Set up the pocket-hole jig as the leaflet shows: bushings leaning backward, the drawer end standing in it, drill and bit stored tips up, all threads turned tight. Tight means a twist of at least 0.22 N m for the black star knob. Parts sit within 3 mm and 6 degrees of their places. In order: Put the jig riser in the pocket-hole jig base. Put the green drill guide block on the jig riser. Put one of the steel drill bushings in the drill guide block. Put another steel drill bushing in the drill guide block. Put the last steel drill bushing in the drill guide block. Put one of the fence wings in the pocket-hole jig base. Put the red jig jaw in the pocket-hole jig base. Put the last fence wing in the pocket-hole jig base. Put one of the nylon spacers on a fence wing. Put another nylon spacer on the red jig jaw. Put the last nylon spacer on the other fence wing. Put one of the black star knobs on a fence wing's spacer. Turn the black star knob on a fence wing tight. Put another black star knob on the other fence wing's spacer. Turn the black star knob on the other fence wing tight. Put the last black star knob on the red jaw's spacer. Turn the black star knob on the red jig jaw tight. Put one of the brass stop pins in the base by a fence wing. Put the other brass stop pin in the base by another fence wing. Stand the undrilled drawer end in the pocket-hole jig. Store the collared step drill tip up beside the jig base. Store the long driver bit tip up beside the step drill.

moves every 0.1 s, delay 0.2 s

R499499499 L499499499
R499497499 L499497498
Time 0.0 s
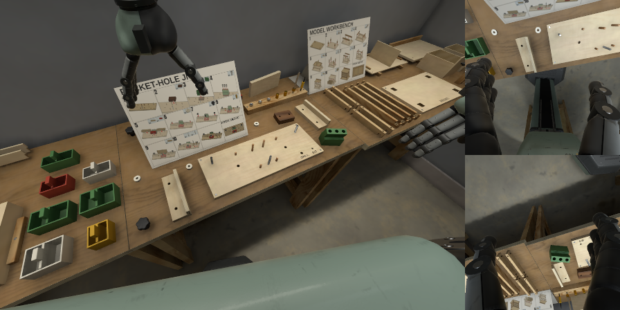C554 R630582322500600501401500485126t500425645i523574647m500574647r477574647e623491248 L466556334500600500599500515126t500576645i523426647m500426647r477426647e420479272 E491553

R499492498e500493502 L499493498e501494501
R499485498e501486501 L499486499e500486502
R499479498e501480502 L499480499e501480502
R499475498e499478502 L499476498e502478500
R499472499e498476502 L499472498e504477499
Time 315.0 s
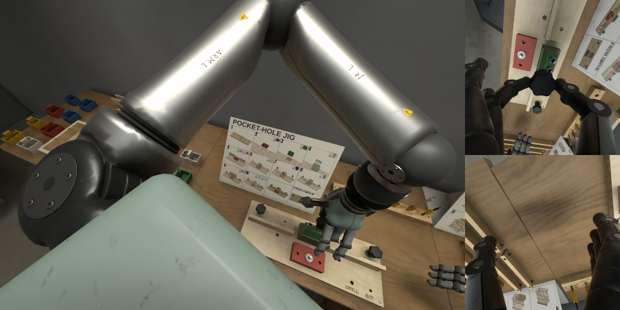C553 R659651245500600500426500567126t500425645i523574647m500574647r477574647e633544185 L564626285499600501521500598030t500525645i523422645m500477646r477423645e516520333 E542553

L499543472
L499540484
L498534494
L498520499
hold
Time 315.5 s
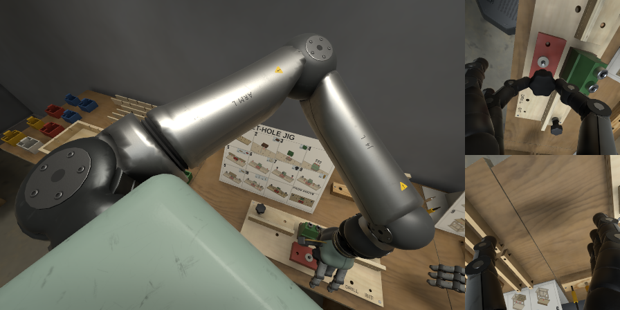C553 R659651245500600500426500567126t500425645i523574647m500574647r477574647e633544185 L564649271499600501521499598030t500525645i523422645m500477646r477423645e530537324 E542553

hold
L498499500
hold
L498501500
L498502501
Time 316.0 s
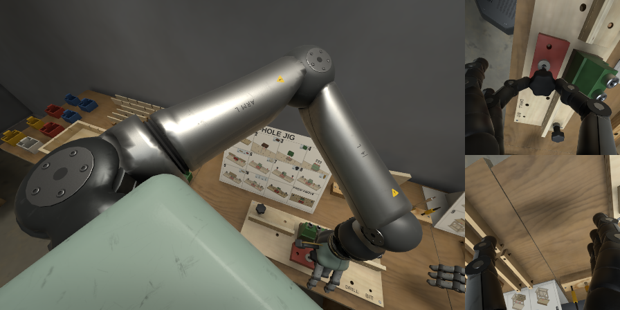C553 R659651245500600500426500567126t500425645i523574647m500574647r477574647e633544185 L564652271500600500521500598030t500525645i523422645m500477646r477423645e531540323 E542553

L498503501
L498503501
L497503501
L497503501
L498503500
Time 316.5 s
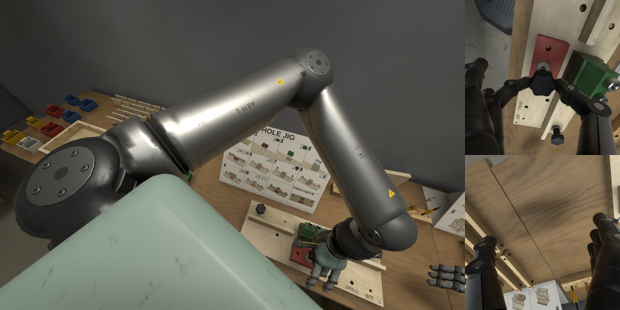C553 R659651245500600500426500567126t500425645i523574647m500574647r477574647e633544185 L564654272500600500521500598030t500525645i523422645m500477646r477423645e531542323 E542553

L499503500
L499504500
L498504500
L498504500
L499504500
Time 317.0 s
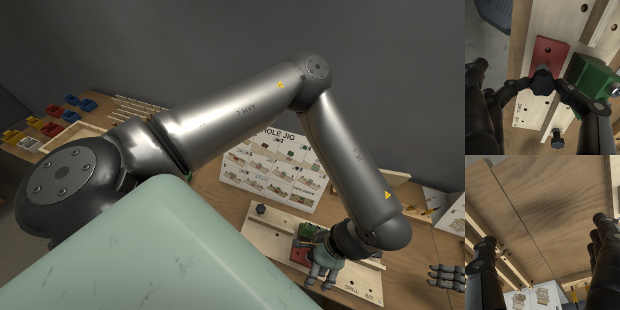C553 R659651245500600500426500567126t500425645i523574647m500574647r477574647e633544185 L563656272500600500521500598030t500525645i523422645m500477646r477423645e531543323 E542553

L499504500
L498504500
L498504500
L499499500
hold
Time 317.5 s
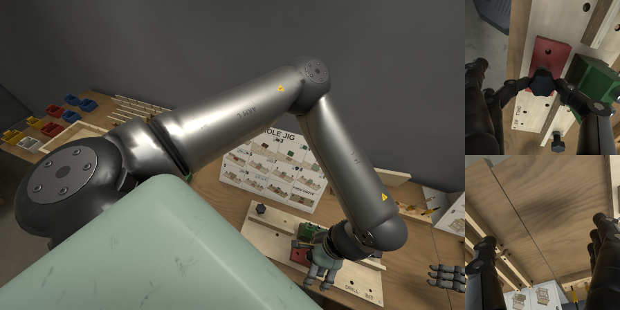C553 R659651245500600500426500567126t500425645i523574647m500574647r477574647e633544185 L563658272500600500521500598029t500524645i523422645m500477646r477423645e531545323 E542553

hold
hold
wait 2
Lt500488496m500518494
L499500499500503500500t500487496
L499500499500520500500m500519494
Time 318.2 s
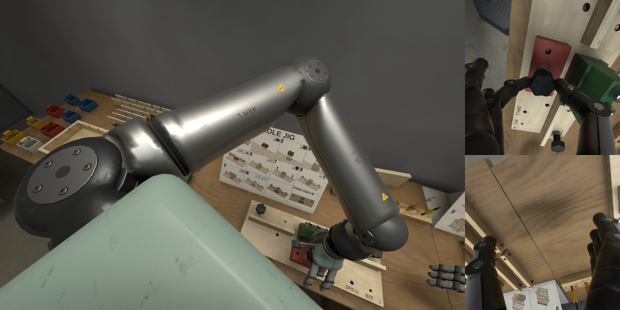C553 R659651245500600500426500567126t500425645i523574647m500574647r477574647e633544185 L563658272500600500521500598030t500524645i523422645m500477646r477423645e531545323 E542553

L499500499500539500500
L499500499500547499500
L499500499500549499500
L499500499500549500500e502495496
L499500499500550500500e501498498
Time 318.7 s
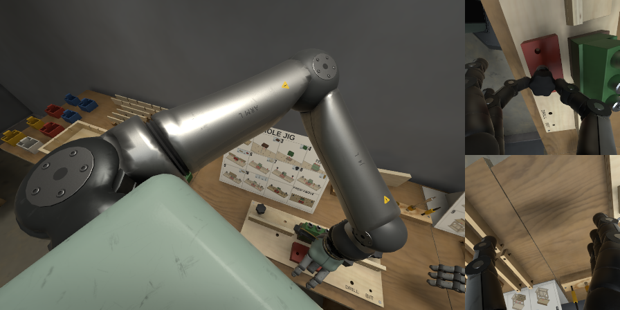C553 R660651245500600500426500567126t500425645i523574647m500574647r477574647e633544185 L564658272500600500570500571029t500524645i523422645m500477646r477423645e532541321 E542553

L499500499500549500500e500502501
L498500499500548500500e500502501
L498500499500548500500e500501500
L498500499500548499500
L498500499500549499500e500501500
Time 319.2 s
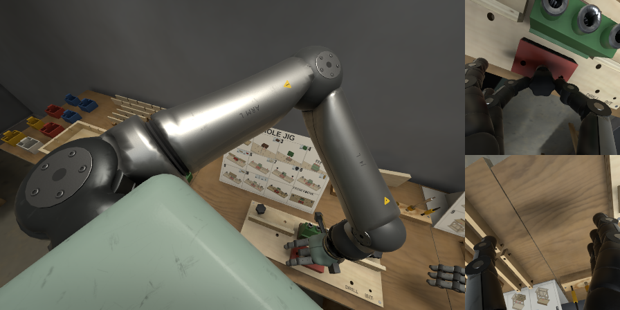C553 R659651245500600500426500567126t500425645i523574647m500574647r477574647e633544185 L564658272500600500599500486029t500524645i523422645m500477646r477423645e532540320 E542553

L498500499500545500500e500502501
L498500499500528500500
L498500499500509500500
hold
hold
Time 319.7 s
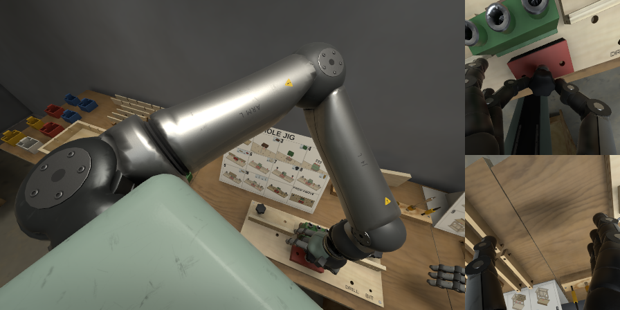C553 R659651245500600500426500567126t500425645i523574647m500574647r477574647e633544185 L564658272500600500566500425029t500524645i523422645m500477646r477423645e533538319 E542553

Lt500491497m500514496
Lt500497499m500505499
Lt500501500m500499500
hold
Lt500501500
Lt500501500m500499500
Lt500503500m500498500
Lt500506500i500492496m500496500r500492496
Li500484491m500496500r500486492
Li500483490r500482490
L499499500500497500500i500484490m500499500r500484490
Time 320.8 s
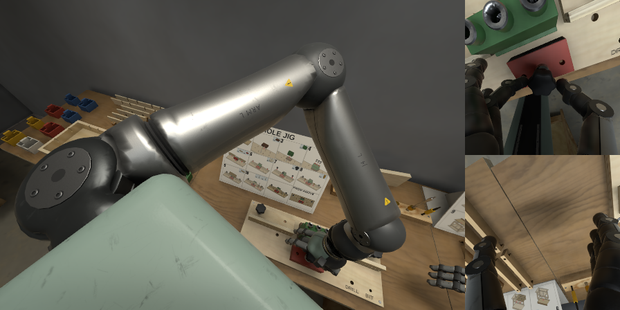C553 R659651245500600500426500567126t500425645i523574647m500574647r477574647e633544185 L563658272500600500566500425039t500529645i523419644m500472647r477419644e533538319 E542553

L499499500500480500500i500489492r500488491
L499499500500461500500i500492494r500493494
L498500500500452500500
L498500500500452500500r500497498
L499499500500451500500i500499499
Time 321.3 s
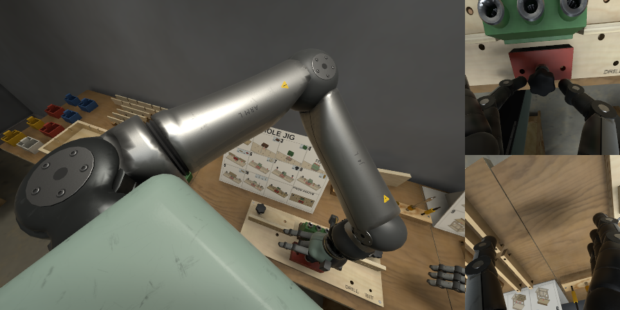C553 R659651245500600500426500567126t500425645i523574647m500574647r477574647e633544185 L563658272500600500590500456043t500532645i523399631m500470647r477400631e532541321 E542553

L499499500500452500500
L499499500501452500500e498513503
L498499500501452500500
L498500499500451500500
L499500500500451500500
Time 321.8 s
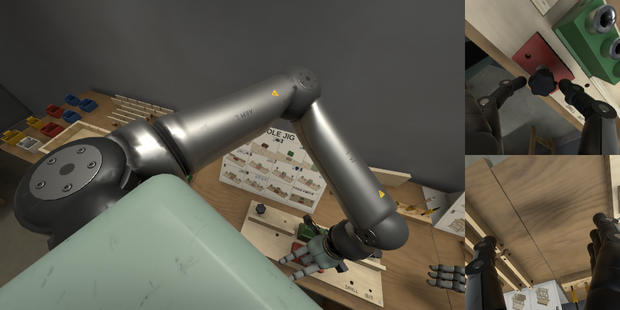C553 R659651245500600500426500567126t500425645i523574647m500574647r477574647e633545185 L564659272500600500589500545043t500532645i523397629m500470647r477397629e530551325 E542553

L499499501500451500500e497512503
L498499500500452500500e500503500
L499499499500452500500e501498499
L499499499500451500500e500500500
L498499500500452500500e501497499
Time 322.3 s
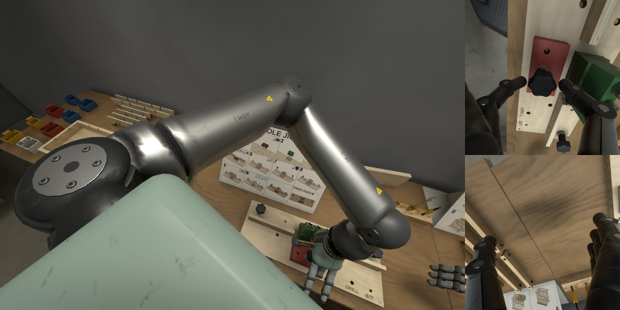C553 R659651245500600500426500567126t500425645i523574647m500574647r477574647e633544185 L563658272499600500518500598043t500532645i523397629m500470647r477398629e528556327 E542553

L498499500500452500500
L499499500500452500500e499502501
L498500500500452500500e501499499
L499500500500452500500e500500500
L499499500500454500500e501496499
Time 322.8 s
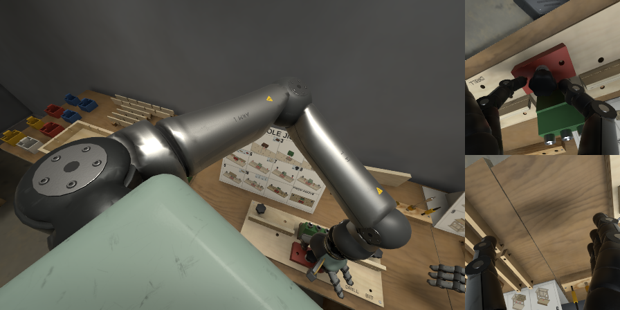C553 R659651245500600500426500567126t500425645i523574647m500574647r477574647e633544185 L563658272499600500432499574043t500532645i523397629m500470647r477398629e528556327 E542553

L498499500500472500500
hold
hold
hold
Lt500497500m500503500
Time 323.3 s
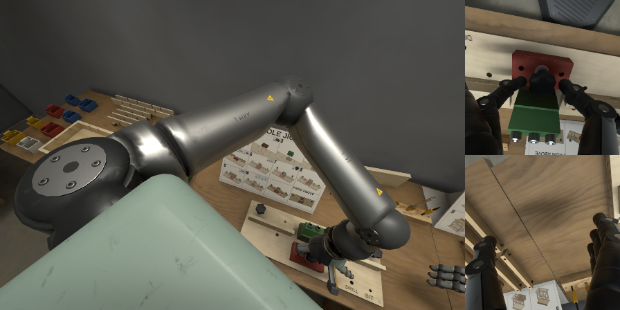C553 R659651245500600500426500567126t500425645i523574647m500574647r477574647e633544185 L563658272499600500405499530043t500532645i523397629m500470647r477398629e528555327 E542553

Lt500495500m500505500
Lm500505500
Lt500495500m500505500
Lt500496500m500505500
Lt500496500m500505500
Lt500501500m500501500
Lt500496499i500501501m500508498r500501501
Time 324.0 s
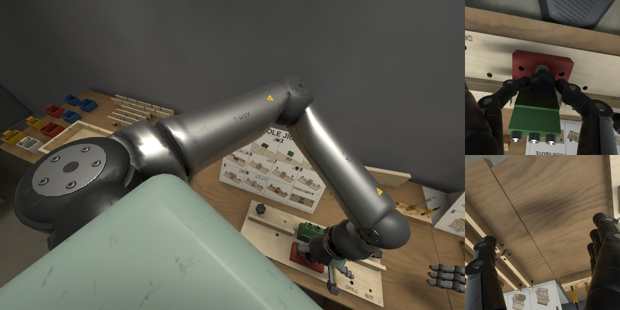C553 R659651245500600500426500567126t500425645i523574647m500574647r477574647e633544185 L563658272499600500405499530032t500526645i523397629m500476647r477398629e528555327 E542553

Lt500491497i500504504m500515494r500504503
Lt500487496i500506505m500521492r500507506
L499500500500510500500i500507506m500519493r500507505
L498499500500530500500t500487496i500506505m500519493r500506505
L498499500500544499500i500506505r500506505e505484495
L498499500500548499500i500507505r500507504
L499499500500549500500r500506504
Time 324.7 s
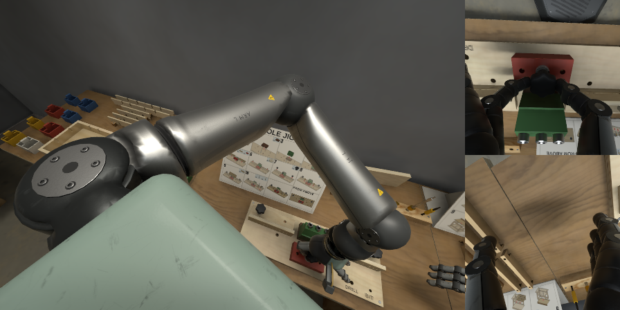C553 R659651245500600500426500567126t500425645i523574647m500574647r477574647e633544185 L563658272499600500413499549029t500525644i523404635m500478646r477405635e529554326 E542553

L499499500500549500500r500505503
L499499500500548500500i500503502r500507504
L499499500500549500500e505484491
L499499500500550499500i500503502
L499499500500548499500r500503502
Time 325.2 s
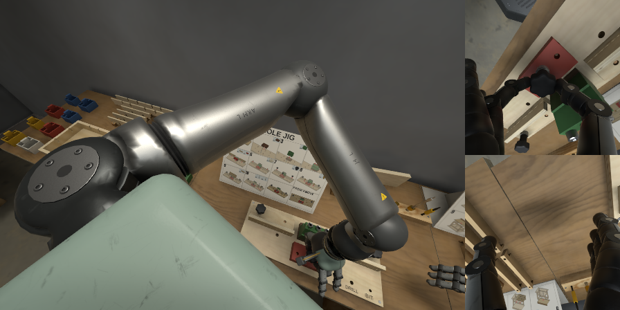C553 R659651245500600500426500567126t500425645i523574647m500574647r477574647e633545185 L563659272499600500485500599029t500525644i523411640m500478646r477413641e531546323 E542553

L499499500500548500500e502493496
L499499499500548500500
L499499499500548500500e500501501
L499499499500549499500r500499499
L499499499500549499500e500501500
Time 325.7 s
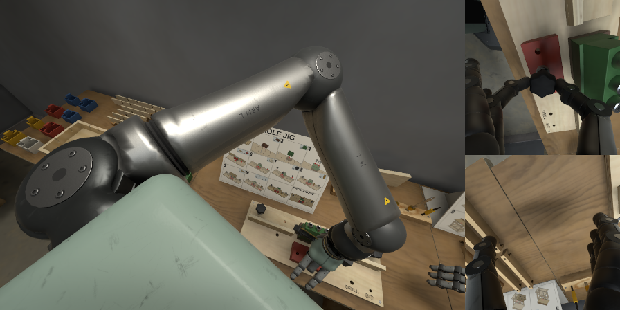C553 R659651245500600500426500567126t500425645i523574647m500574647r477574647e633544185 L563658272500600500570500571029t500525644i523413642m500478646r477419644e533539320 E542553

L499499499500549500500e500501500
L499499499500548500500r500501500e500501500
L499499499500549500500e500501500
L499499499500550500500r500503501e500501500
L498499499500548499500r500503501e500502500
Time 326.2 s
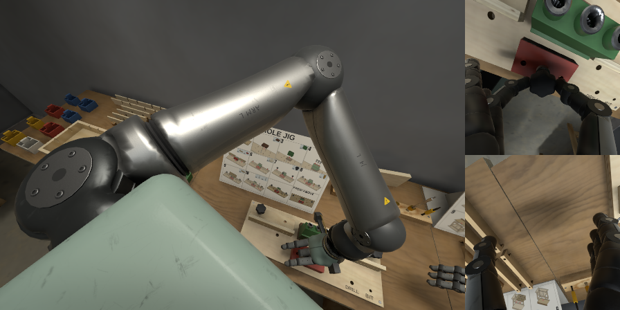C553 R659651245500600500426500567126t500425645i523574647m500574647r477574647e633544185 L564658272500600500599500487029t500524644i523414642m500478646r477418644e533539320 E542553

L498499499500537499500
L498499499500518500500
hold
hold
L498499499500500500500t500491497m500515495
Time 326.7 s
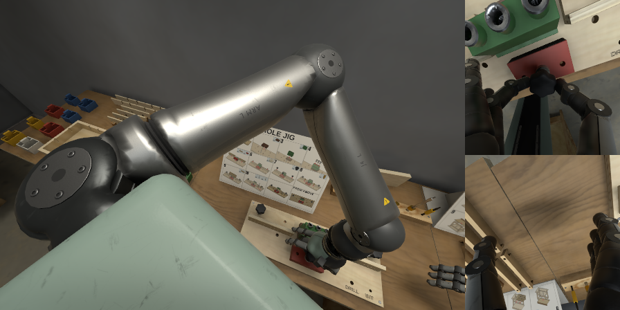C553 R659651245500600500426500567126t500425645i523574647m500574647r477574647e633544185 L563658272500600500566500425029t500524644i523414642m500478646r477422645e533539319 E542553

Lt500497499m500505499
Lt500501500m500499500
hold
Lt500501500
Lt500501500m500500499
Lt500503500m500498500
Lt500505500m500496500
Lt500504500
Li500495496r500492496
L499500500500496500500i500492494r500484491
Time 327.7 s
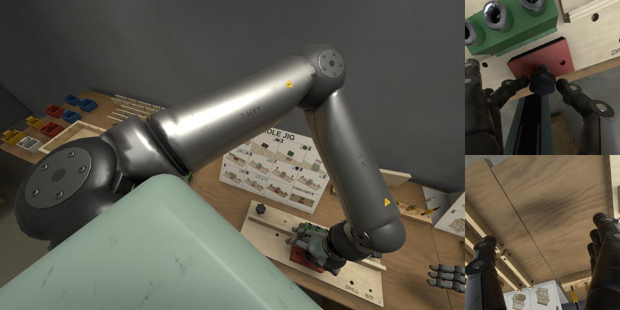C553 R659651245500600500426500567126t500425645i523574647m500574647r477574647e633544185 L563658272500600500566500425038t500529644i523414642m500473646r477422645e533539319 E542553

L499500500500477500500i500488491m500499500r500483490
L499499500500457499500t500501500i500488491r500484489
L498499500500449499500i500491493
L498499501500447500500r500492494
L499499500500446500500
